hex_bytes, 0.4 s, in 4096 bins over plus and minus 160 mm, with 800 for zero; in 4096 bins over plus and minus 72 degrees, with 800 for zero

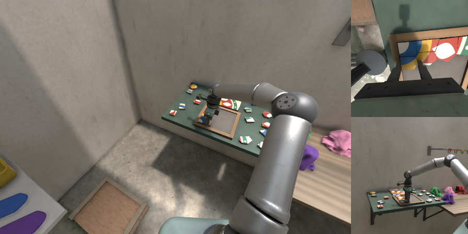R 202 625 608, 0 100 1, 48 0 88, 44. Camera 665, 0 70 72, 100 0 0

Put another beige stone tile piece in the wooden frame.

80280280580080080075A
